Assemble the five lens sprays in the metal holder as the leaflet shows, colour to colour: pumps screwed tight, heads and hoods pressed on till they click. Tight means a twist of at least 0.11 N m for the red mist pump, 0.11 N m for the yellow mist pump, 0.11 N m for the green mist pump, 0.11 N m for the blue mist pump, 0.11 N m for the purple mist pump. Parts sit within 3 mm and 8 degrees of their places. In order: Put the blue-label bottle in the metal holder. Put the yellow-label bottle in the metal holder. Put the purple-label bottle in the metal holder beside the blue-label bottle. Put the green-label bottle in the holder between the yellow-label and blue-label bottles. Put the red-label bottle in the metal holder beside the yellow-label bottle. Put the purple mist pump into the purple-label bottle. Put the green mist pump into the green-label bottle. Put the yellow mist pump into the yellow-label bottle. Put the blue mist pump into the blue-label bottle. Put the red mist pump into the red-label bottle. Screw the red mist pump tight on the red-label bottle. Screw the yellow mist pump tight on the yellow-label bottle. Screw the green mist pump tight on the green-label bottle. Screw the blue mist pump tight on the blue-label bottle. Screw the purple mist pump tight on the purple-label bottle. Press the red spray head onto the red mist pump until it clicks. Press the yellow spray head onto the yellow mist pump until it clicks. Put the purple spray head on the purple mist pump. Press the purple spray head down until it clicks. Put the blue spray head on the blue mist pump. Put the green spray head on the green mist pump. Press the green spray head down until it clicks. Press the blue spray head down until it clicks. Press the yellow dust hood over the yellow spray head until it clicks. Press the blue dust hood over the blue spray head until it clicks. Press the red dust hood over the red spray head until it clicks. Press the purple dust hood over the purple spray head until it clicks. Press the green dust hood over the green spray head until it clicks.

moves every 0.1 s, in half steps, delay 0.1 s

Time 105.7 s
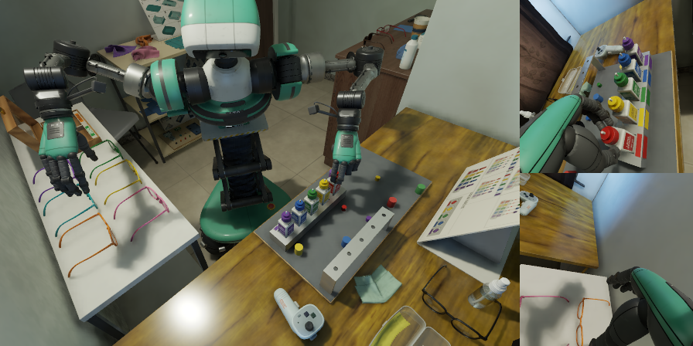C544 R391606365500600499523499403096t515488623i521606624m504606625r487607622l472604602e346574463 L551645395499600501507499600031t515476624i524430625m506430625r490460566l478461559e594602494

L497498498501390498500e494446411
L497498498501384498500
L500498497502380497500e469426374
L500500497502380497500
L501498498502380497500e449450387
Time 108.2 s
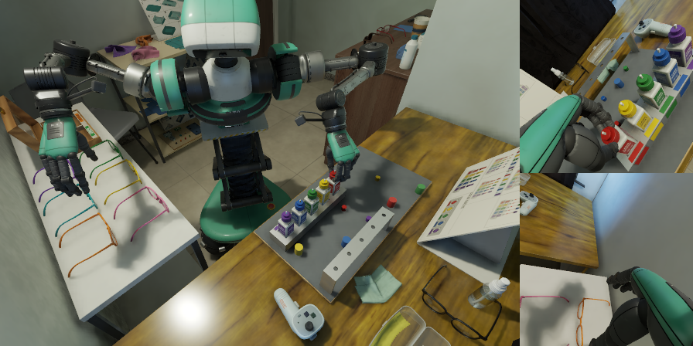C544 R391606365500600499523499403096t515488623i521606624m504606625r487607622l472604602e346574463 L550645395500600501476499597018t516469624i525436625m506437624r490460562l479460556e594598489

L503500500499604502500t501475490i497514495m499512495r500499497l500500498
L503500500499602502500t501477492i497513496m499511496l500499498
L503500500500604503500t501479493i498512496m500510496r500499498l500499498
L501500498500606503500t501481493i498511496m500509496
L501500498500608503500t501482494i498511497r500499499l500499499e498466426
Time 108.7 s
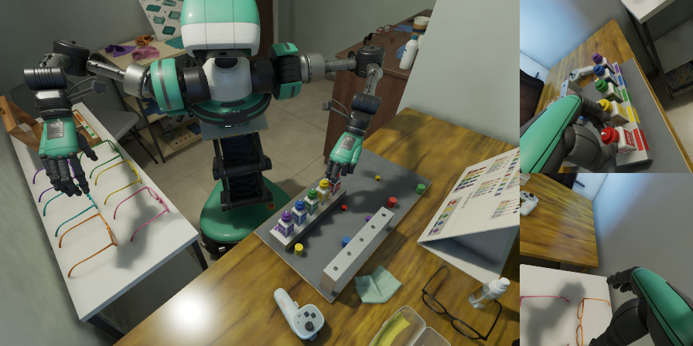C544 R391606365500600499523499403096t515488623i521606624m504606625r487607622l472604602e346574463 L551645395501600500564499577019t515470624i524436625m506437625r490459558l479460552e594600491

L501500498500610503500i498510497m500508497
L500500497500612503500t501480493i498512496m500509496r499499499l500499499e486464402
L500500497502612501500t501479493r499499499
L500500497500612500500e470478400
L498500499500612500500
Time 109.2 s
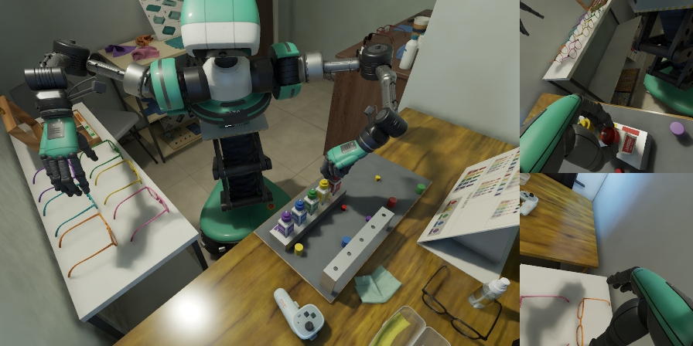C544 R391606365500600499523499403096t515488623i521606624m504606625r487607622l472604602e346574463 L551645394500600499599500488019t515470624i523436625m506437625r490458556l478458551e591592469

L498500499501612498500t501478492m499510496r500499500e459480412
L498500499501612498500e456476422
L498498499501588498500
L500498500501546498500
hold
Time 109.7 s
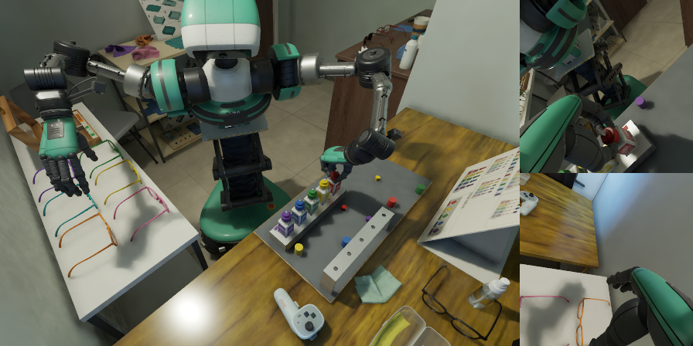C544 R391606365500600499523499403096t515488623i521606624m504606625r487607622l472604602e346574463 L551645394498600499548500412019t515470623i523436625m505437625r490457556l478458551e582588449

hold
hold
Lt500489497i499506498m500505498
Lt501500500i500501500m500501500
Lt500501500i500499500m500499500
Lt500501500i500498500m500498500
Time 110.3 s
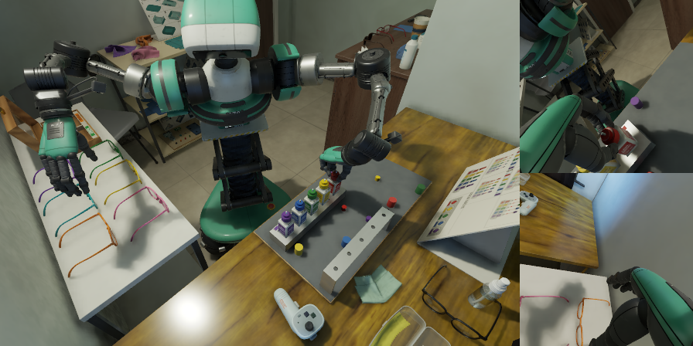C544 R391606365500600499523499403096t515488623i521606624m504606625r487607622l472604602e346574463 L551645394499600499543499410020t515471624i523435625m505437625r490457556l478458551e581588448

Lt500501500i500498500m500498500
Lt500502500i500498500m500497500
Lt500503500i500497500m500497500
Li500498500m500497500r500501502l500501501
Lt500502500m500497500l500502504
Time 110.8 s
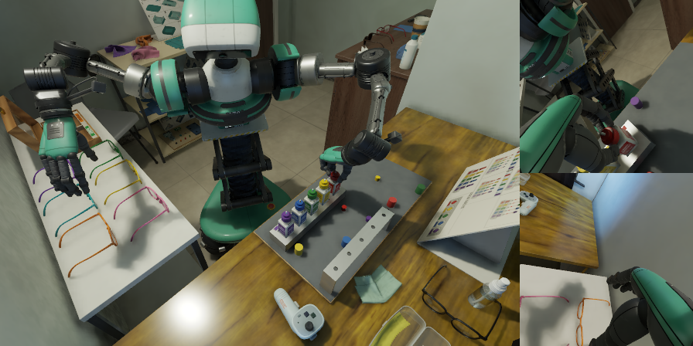C544 R391606365500600499523499403096t515488623i521606624m504606625r487607622l472604602e346574463 L551645394499600499543499410027t515474624i524432625m505433625r490457556l478458551e581588448

Li500499500m501498500r500502506l501503504
L500500500500496500500r500501504l501501505
L500500500500488500500
L500500500500462500500r500500502l500500503e511500518
L502500501500422500500r500500502
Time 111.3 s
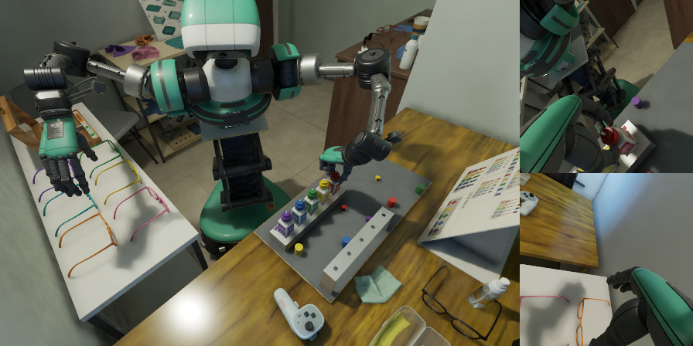C544 R391606365500600499523499403096t515488623i521606624m504606625r487607622l472604602e346574463 L551645394499600499547499411031t515476624i524430625m506430625r490459562l478461557e582588449

L502498504500392500500r500500502l500500502e539508569
L502498504500380500500r500500502
L500498503499380502500r500500502l501500501e540518600
L500500503499380502500
L499498502499380502500
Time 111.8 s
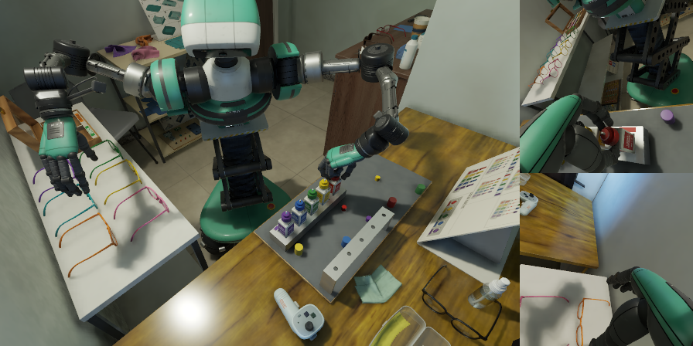C544 R391606365500600499523499403096t515488623i521606624m504606625r487607622l472604602e346574463 L551645394501600500598499481031t515476624i524430625m506430625r490459565l478461559e590591467

L498500503498380499500
L498498503498384499500
L499498502497392500500
L497498500497398500500
L497498500497400500500
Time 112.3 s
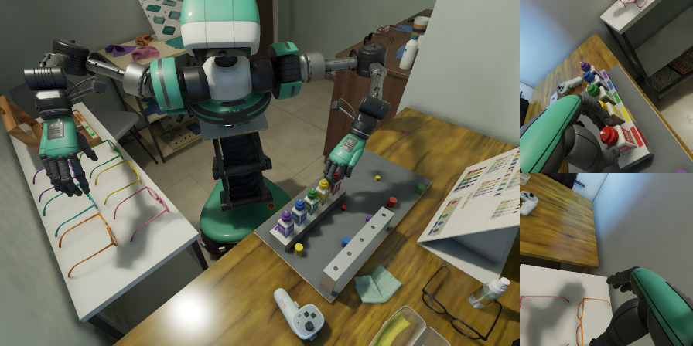C544 R391606365500600499523499403096t515488623i521606624m504606625r487607622l472604602e346574463 L551645395500600501565499576031t515476624i524430625m506430625r490459565l479461560e594600491

L497498500498400499500
L497498500498398499500
L498500499498396499500
Re502500501 L498498499500392497500e498454426
L498500499501388498500
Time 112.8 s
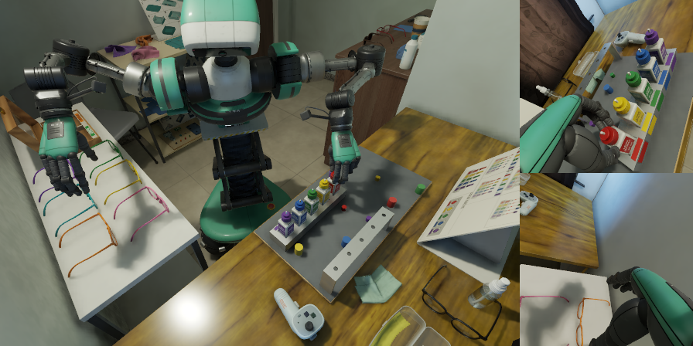C544 R391606365500600499523499403096t515488623i521606624m504606625r487607622l472604602e346573463 L551646395499600500480499598031t515476624i524430625m506430625r490459565l479461560e594600491

L500498497501382498500e475430379
L498498496501380498500e460432370
L500496497502380497500e448440376
L500496500502380497500
L499498502504402498500e455480419
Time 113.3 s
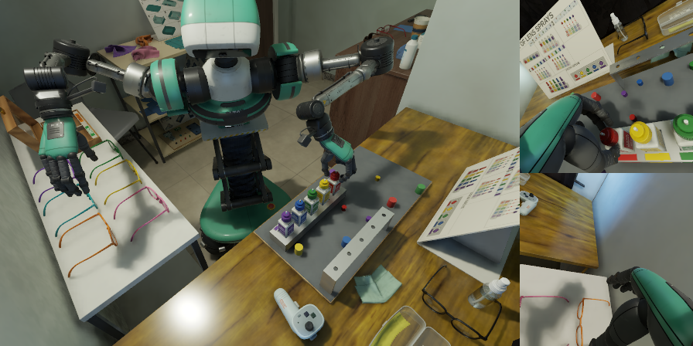C544 R391606365500600499523499403096t515488623i521606624m504606625r487607622l472604602e346574463 L550646394497600499405498531031t515476624i524430625m506430625r490459565l479461560e587584463

L498498499504446498500
hold
L500500503
hold
L500500503500498500500t500497500i500505500m500505500
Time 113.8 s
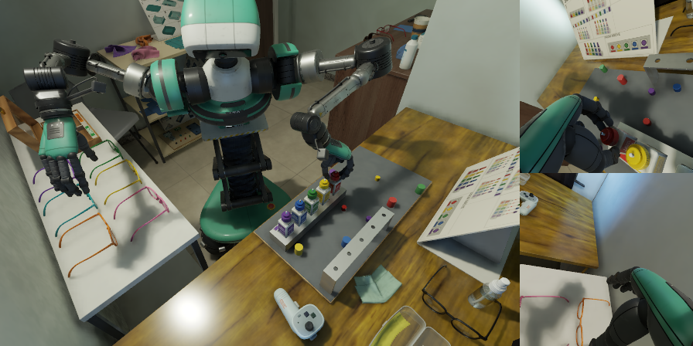C544 R391606365500600499523499403096t515488623i521606624m504606625r487607622l472604602e346574463 L550645394499600500401499486031t515476624i524430625m506430625r490459565l479461560e582582452

L502500501500492500500e495494496
L502498501500490500500t500497500i500505500m500505500e492490494
Lt500497501i500505500m500504500e494488498
L499498502500520500500
L500500503500566500500t501490497i499505498m500505498l500500499e522498544
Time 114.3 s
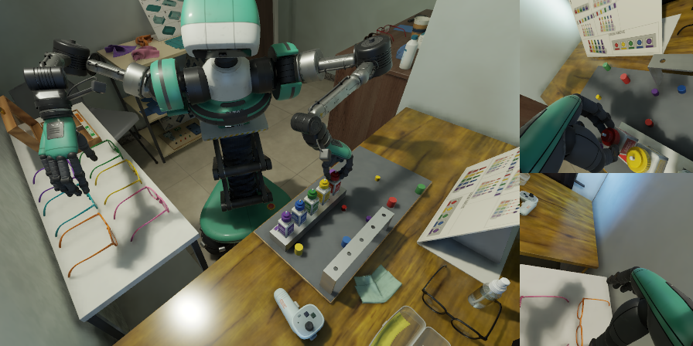C544 R391606365500600499523499403096t515488623i521606624m504606625r487607622l472604602e346574463 L551645395499600500402499481023t515473624i524436626m506436625r490459565l479461560e581580452

L500500503500604500500t502476491i498511496m499510495r500500497l500500497
L500500503500618500500t502471488i498514495m499512494
L500500503499620502500t502473490r500500497l501499497
L499500502499620502500t502472489i498517494m500514494r500500497l501499498
L500500503497618500500t501473490i497516495l501499498
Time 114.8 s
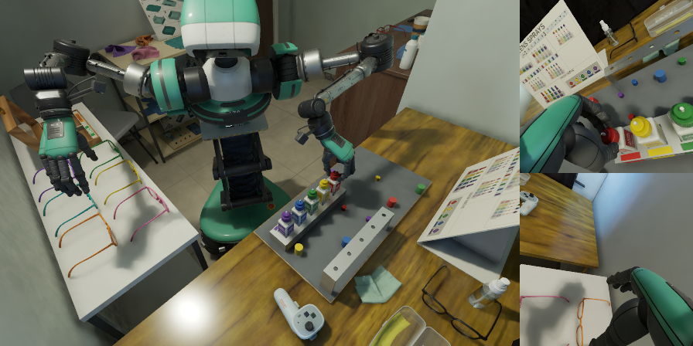C544 R391606365500600499523499403096t515488623i521606624m504606625r487607622l472604602e346574463 L551646395499600501420498560018t516470624i524436625m505437624r490459562l479461556e590586471

L500500503497614500500t501475490i497515495m500512495r500500497l500500498
L500500503497610500500t501477492i498513496m500511496l500500498
L502500501499606502500t501479493i498512496m500510496r500499497l500500498
L503500500499602502500t501480493i498511496l500499498
L503500500499600502500t501481494i498511497m499509497r500499498
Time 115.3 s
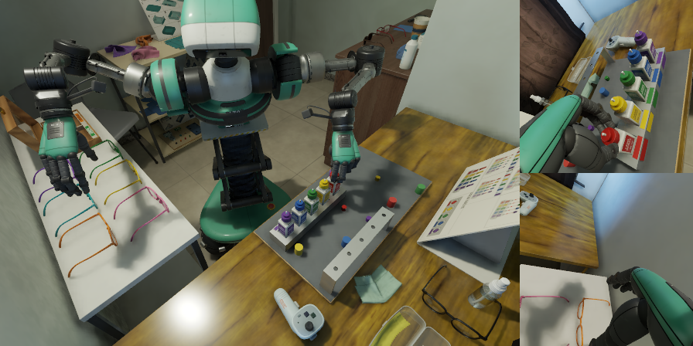C544 R391606365500600499523499403096t515488623i521606624m504606625r487607622l472604602e346574463 L551646395501600501509499600019t516471624i524437625m506437625r490459559l479460553e594602494

L503500500499600502500t501482494r500499498l500499499
L503500500502604501500l500499499
L503500500502612501500r499499499
L501500498502618501500t501483495i498510497m500508497
L501500498500620503500t500484495e486466395
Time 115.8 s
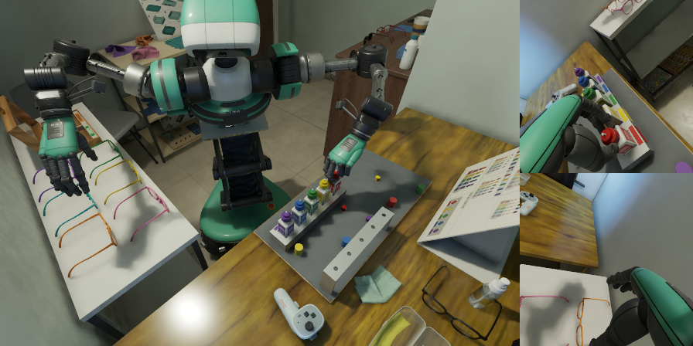C544 R391606365500600499523499403096t515488623i521606624m504606625r487607622l472604602e346574463 L551645395501600500585499552019t516471624i524436626m506437625r490458556l478458551e594598486

L500500497502620501500
L500500497502620501500i499510497m500507497e469474392
L498500499502608501500
L498500499503582500500
L500500500503562500500t500482494i498511496m500508497e476490452
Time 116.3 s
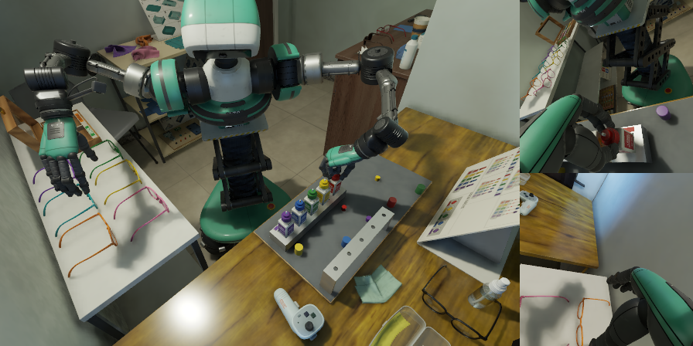C544 R391606365500600499523499403096t515488623i521606624m504606625r487607622l472604602e346574463 L551646394499600498588500452019t516471624i524436626m506437625r490457556l478458551e588592460

L500500500501552498500
L500498500500552500500t499481494i498512496m501508497e478482466
L500500500501552498500t498479493i498513496m501508497
L500498500501542498500i498514496
L502500501500522500500t496479493
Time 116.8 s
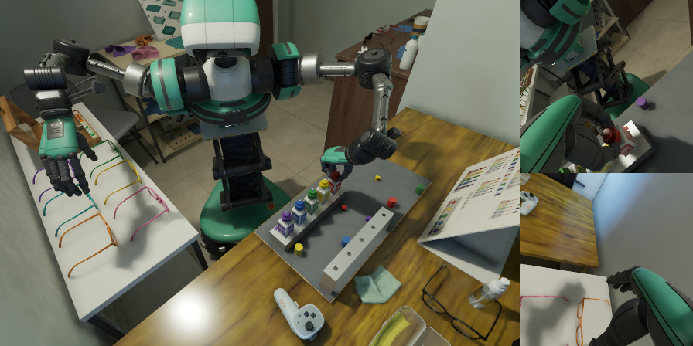C544 R391606365500600499523499403096t515488623i521606624m504606625r487607622l472604602e346574463 L551646394499600499553500415019t519471624i523436626m506439625r490457556l478458551e582589450

Lm500507497
Lt494481493i499514495m500506497
L502500501t494482494i499513496m500506498
Lt496490497i499507498m500503499
Lt500499500i499500500m500501500
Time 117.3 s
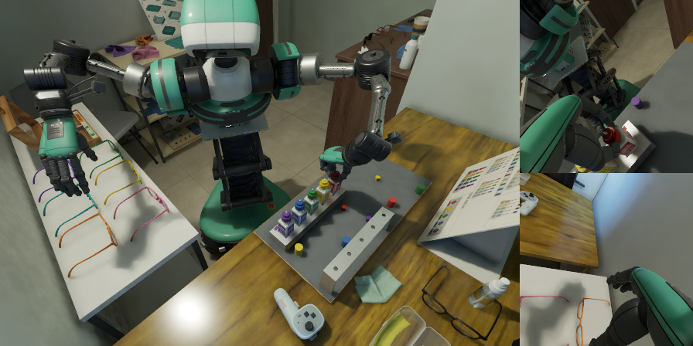C544 R391606365500600499523499403096t515488623i521606624m504606625r487607622l472604602e346574463 L551646394499600499545500411018t518471624i524436626m506439624r490457556l478458551e582589449

Lt501501500i499499500m500499500
Lt500501500i500498500m500498500
Lt499501500i500498500m500497500
Lt499502500i500497500m500497500
L500498500t498508500i500493500m500490500r500502502l500501501
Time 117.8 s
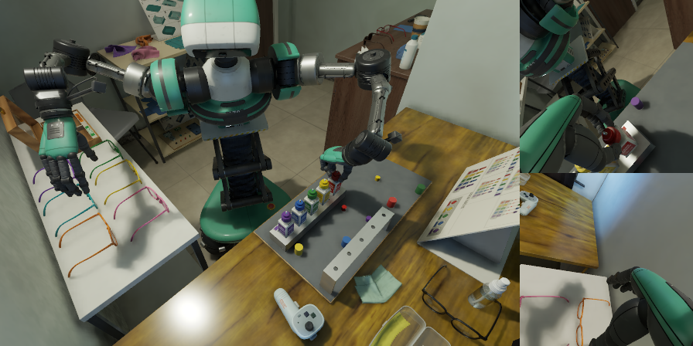C544 R391606365500600499523499403096t515488623i521606624m504606625r487607622l472604602e346574463 L551646394499600499545500411023t519473624i523433626m506437625r490457556l478458551e582589449

Lt498508500i500492499m500489500r500502506l501502505
Lt497506500r500500505l500501503
Li500498500r500500503l501501505
Lr500500502l501501504
Lr500500502
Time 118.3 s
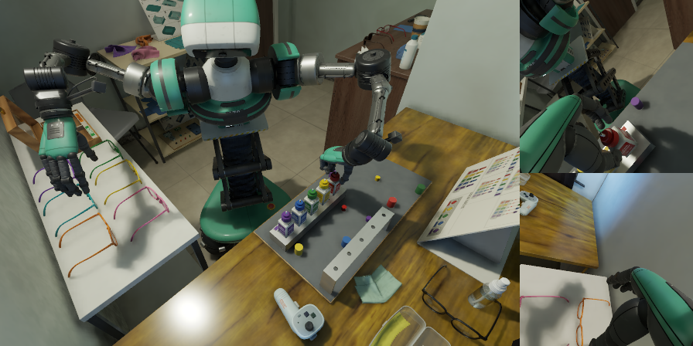C544 R391606365500600499523499403096t515488623i521606624m504606625r487607622l472604602e346574463 L551646394499600499545500411042t516481624i523425625m506425625r490459561l478460555e582589449

Lr500500502l500500502
Lr500500502
L499496502500490500500r500500502l500500501
L499490502500470500500
L499480502500444500500r500501501e518492533
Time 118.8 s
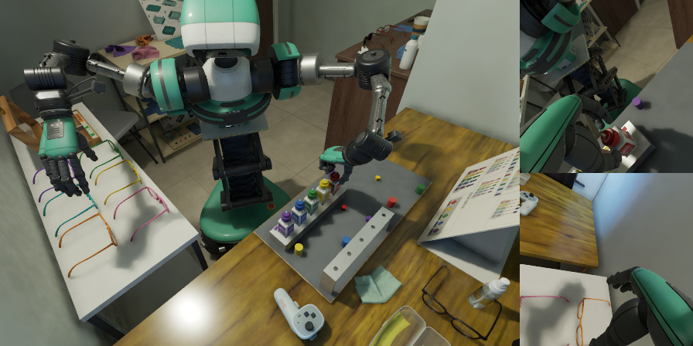C544 R391606365500600499523499403096t515488623i521606624m504606625r487607622l472604602e346574463 L551645394499600499549500413042t516482624i523425626m506425625r490459565l478461559e582589449

L500470503500420500500r500501501e528492556
L499466502499404502500e532500571
L498470499499396502500e533508580
L497474498500394500500e529510584
L494478498500394500500e527520588
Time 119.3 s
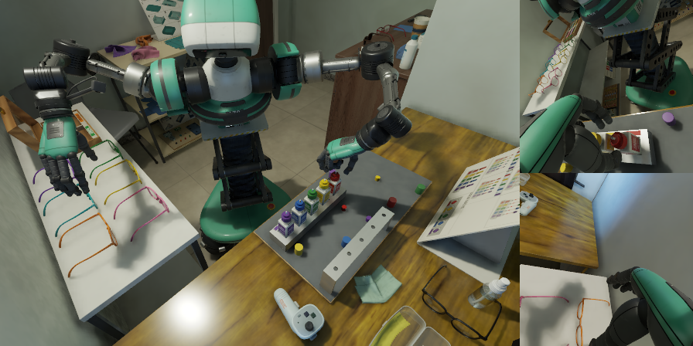C544 R391606365500600499523499403096t515488623i521606624m504606625r487607622l472604602e346574463 L551638394500600499596500474042t516482624i523425626m506425625r490460566l478461559e589588463

L492480494499394502500e521524588
L492484494499394502500e515524581
L490488493498394499500e509524572
L489490492498392499500e506524559
L489492492497394500500
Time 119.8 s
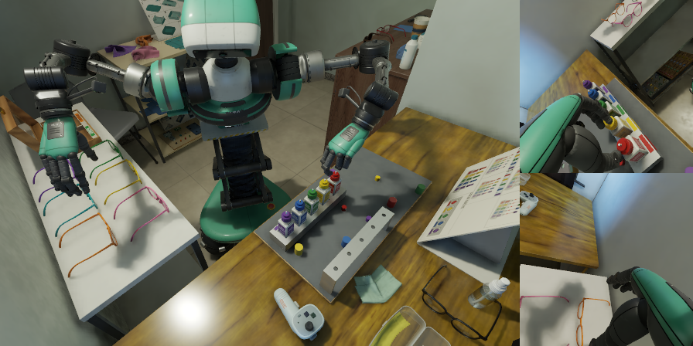C544 R391606365500600499523499403096t515488623i521606624m504606625r487607622l472604602e346574463 L549634393501600500577499564042t516482624i523425626m506425625r490460566l478461559e593593484

L490492490497396500500
L490492490498398499500
L490494490498396499500
L488494489498394499500
L488496489501394498500
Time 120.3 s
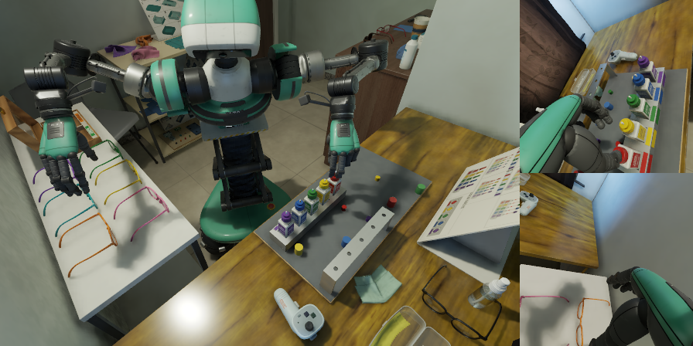C544 R391606365500600499523499403096t515488623i521606624m504606625r487607622l472604602e346574463 L546633391499600500493500600042t516482624i523425626m506425625r490460566l478461559e593594486

L487498488501394498500
L487500488500394497500e456428392
L487502488500394497500e443432390
L487506488501394498500e432438394
L487510490502398497500e430456403
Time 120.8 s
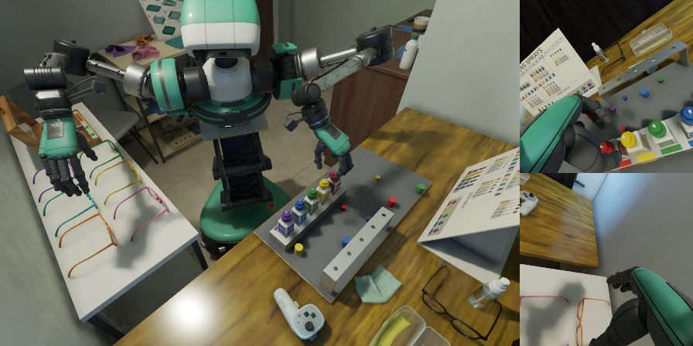C544 R391606365500600499523499403096t515488623i521606624m504606625r487607622l472604602e346574463 L543633388498600499415499552042t516482624i523425626m506425625r490460566l478461559e585577463

L489510492502408497500e438476419
L490510493501424498500e451488439
L494508495501444498500e461488458
L497506498501462498500
hold
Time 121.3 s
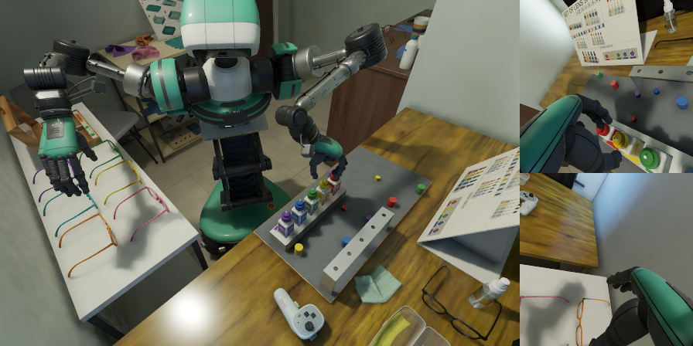C544 R391606365500600499523499403096t515488623i521606624m504606625r487607622l472604602e346574463 L540635386499600500401499486042t516482624i523425626m506425625r490460566l478461559e571570445

L500502500
hold
hold
L500514500499500502500t499496500i500505500m501503501
L500528500t499490500i500511500m501509501
